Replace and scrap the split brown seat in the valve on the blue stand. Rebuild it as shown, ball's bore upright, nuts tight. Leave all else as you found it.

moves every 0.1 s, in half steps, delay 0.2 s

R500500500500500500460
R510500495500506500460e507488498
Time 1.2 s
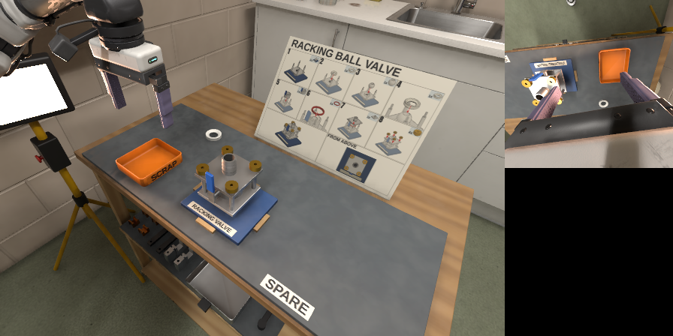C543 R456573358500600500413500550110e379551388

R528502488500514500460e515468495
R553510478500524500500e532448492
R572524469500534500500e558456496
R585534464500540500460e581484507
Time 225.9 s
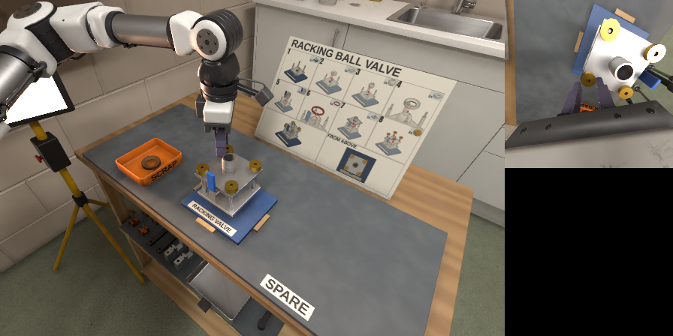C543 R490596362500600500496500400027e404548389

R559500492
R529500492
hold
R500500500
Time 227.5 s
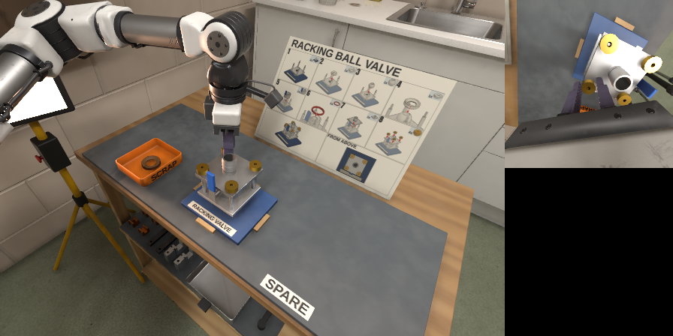C543 R499596362499600500496500400027e413547388

R437500509
R442500498
R474500490
R524500486
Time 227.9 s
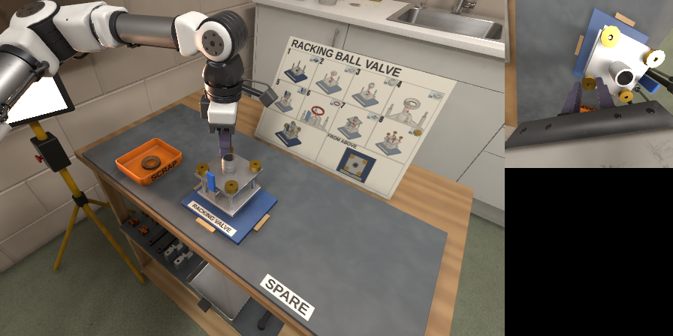C543 R492596363500600500496500400027e408548389

R563500491
R559500501
R527500509
R476500514e475510507
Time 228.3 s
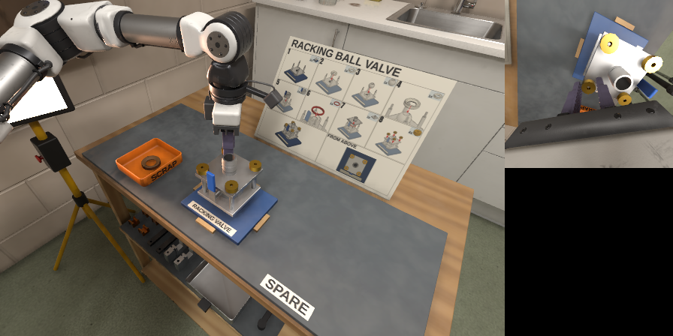C543 R498596362499600501496501400028e410547389

R437500509
R442500498
R471500490
R524500486
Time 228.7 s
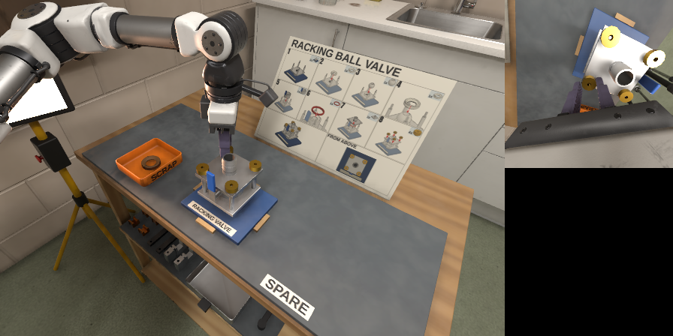C543 R492596363500600500496500400028e408548389

R563502491
R559502501
R527500509
R478500512
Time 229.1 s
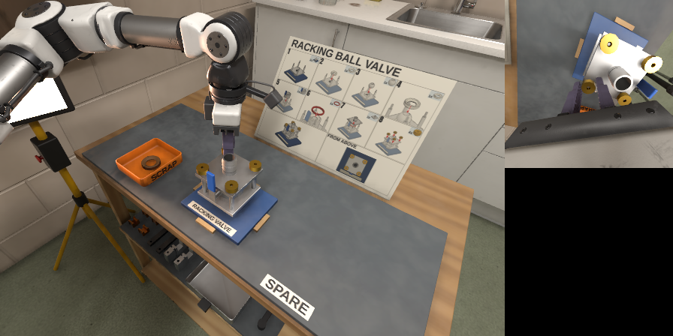C543 R499596362499600500496500400027e413548388

R438500511
R441500499
R471500490
R510500490
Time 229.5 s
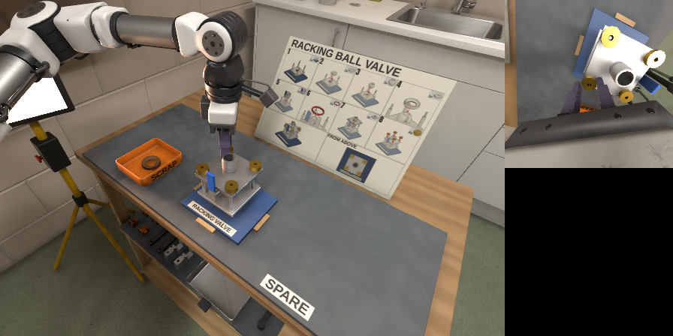C543 R491596363500600500496500400027e405548389

R533500500
R530500503
hold
hold
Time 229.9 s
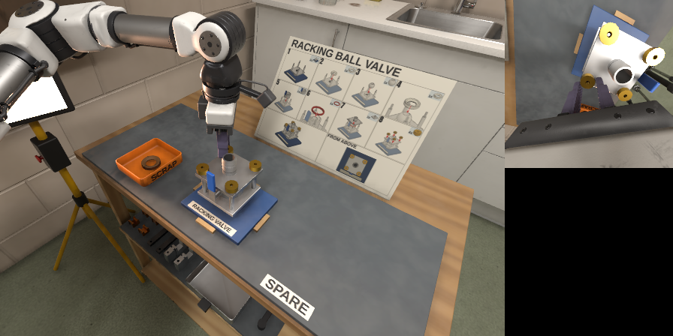C543 R494596362500600500496500400027e407548389

R500500500
R500500500500500500473
hold
hold
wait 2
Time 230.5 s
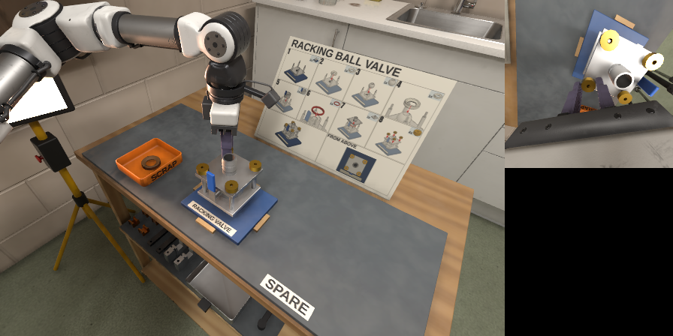C543 R495596362500600501496501400026e409548389

hold
R500500500500502500500
R500500500500524500500
R500500500500552500500
R500500500499568499500
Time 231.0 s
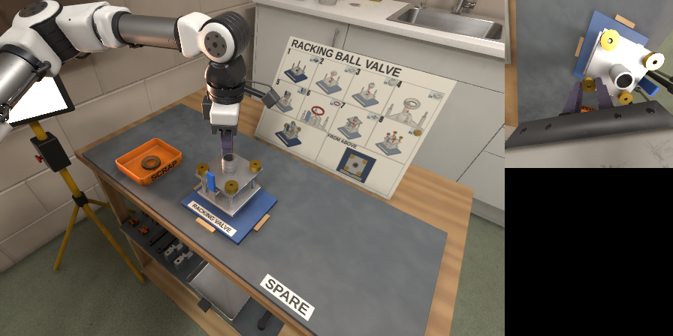C543 R495596362500600501490500401025e409548389

R500500500499570499500
R500500500499558501500
R500500500499540501500
R500500500500528500500
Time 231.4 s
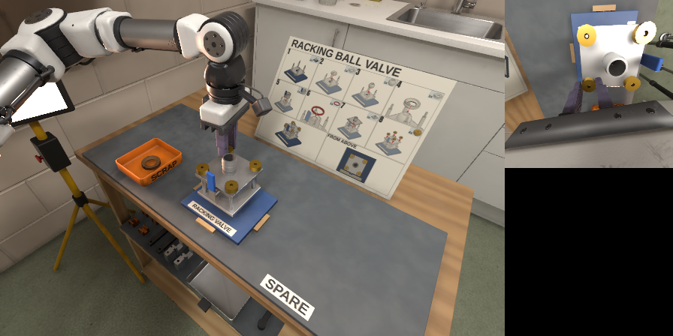C543 R495596362500600500451500413025e409551390

R500500500500524500500
R500500500500524500500
R500500500500526500500
R500500500500540500500
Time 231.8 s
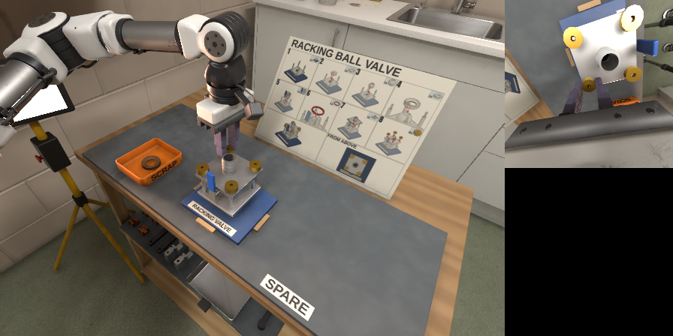C543 R495596362500600500432500427024e410553390

R500502500500558500500e500488497
R500502500500568500500
R500502500500572500500
R500500500500478500500
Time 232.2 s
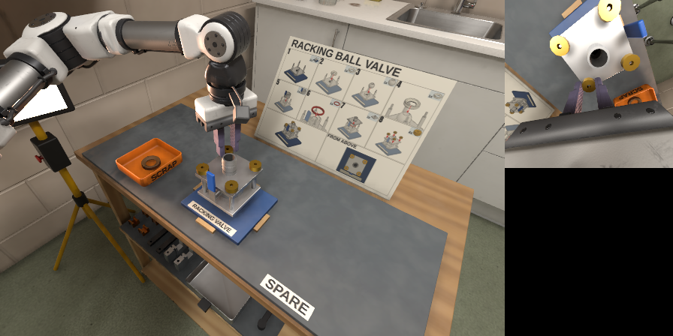C543 R495596362500600500413500450023e410553390

hold
hold
hold
hold
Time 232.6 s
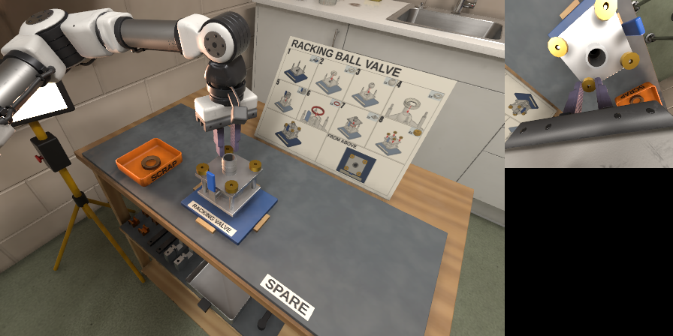C543 R495596362500600500414500448023e410551390

R500500500500496500515
R500500500500498500509
hold
hold
R500492500
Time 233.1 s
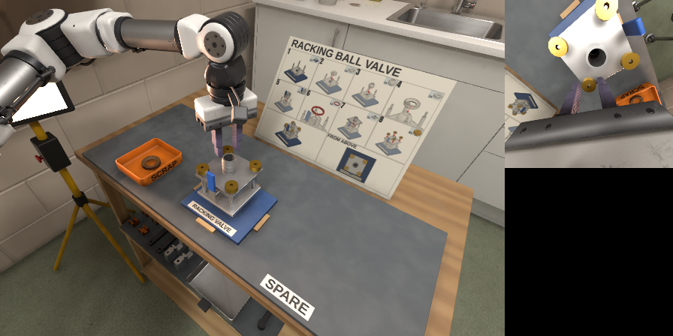C543 R495596362500600500415500448038e410551390

R500478500
R500464500e506490497
R501452499
R501456499
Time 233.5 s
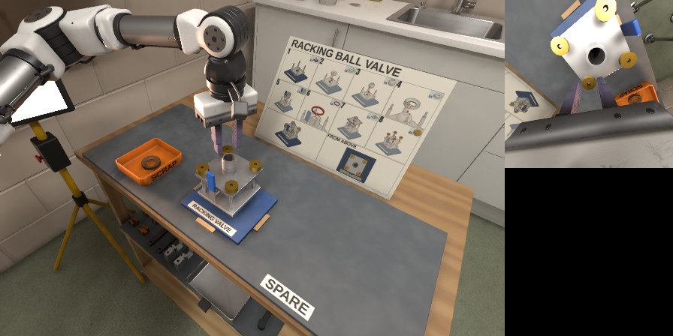C543 R495592362500600500415500448032e410550389

R500474500
hold
hold
hold
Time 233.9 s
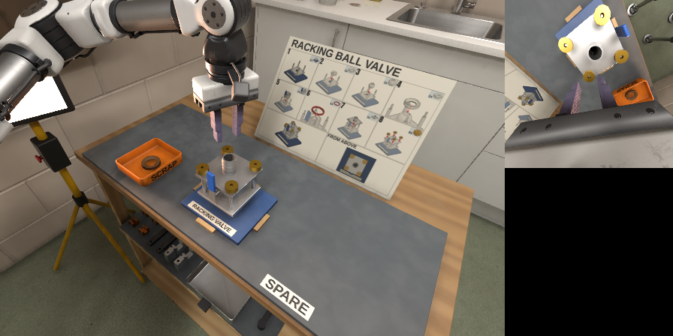C543 R495586362500600500415500448032e411547389

R497476489500500500540
R492452476500500500540
R484438455500500500540
R477440437499500501540
R472444425499500501540
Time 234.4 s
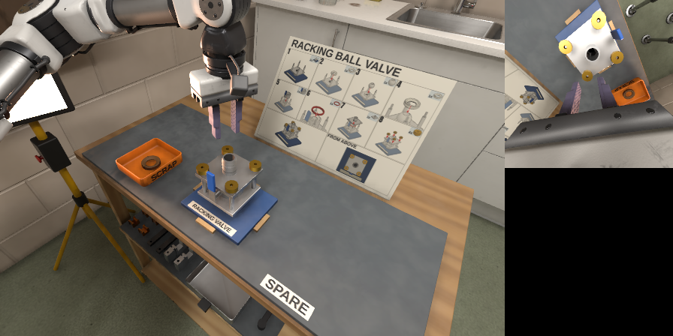C543 R494580359500600500415500447035e411543387

R472450419499500499534
R472458419
R473468426
R479480440
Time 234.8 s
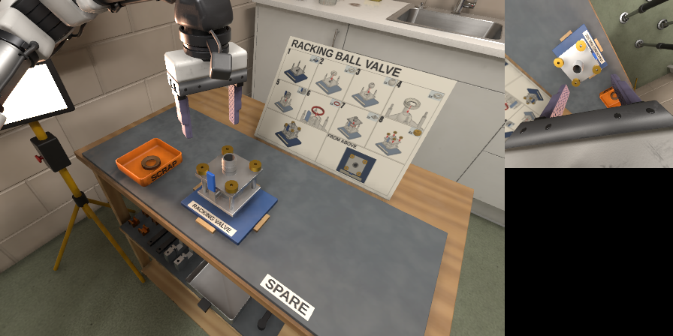C543 R488568343500600500415500448090e411535384

R484492455
R492498476
R498500493
hold
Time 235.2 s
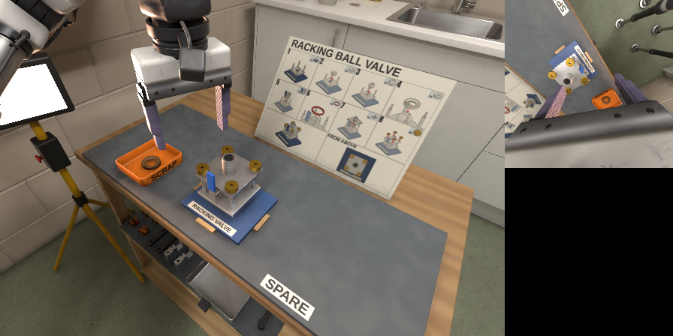C543 R483565331500600500415500448091e412531382

hold
hold
hold
hold
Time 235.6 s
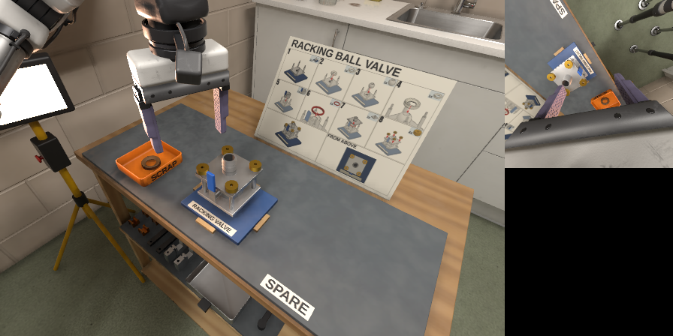C543 R483565331500600500415500448091e413531382

hold
hold
hold
hold
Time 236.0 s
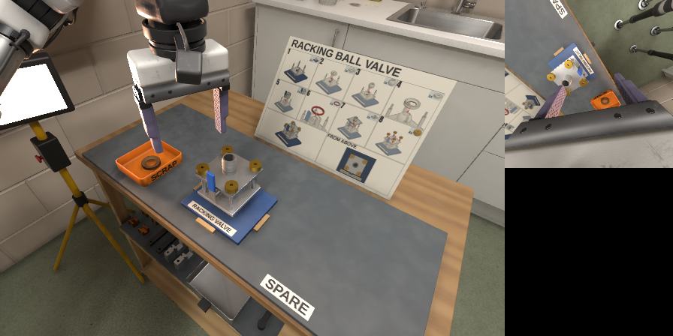C543 R484565331500600500415500448091e413531382

done
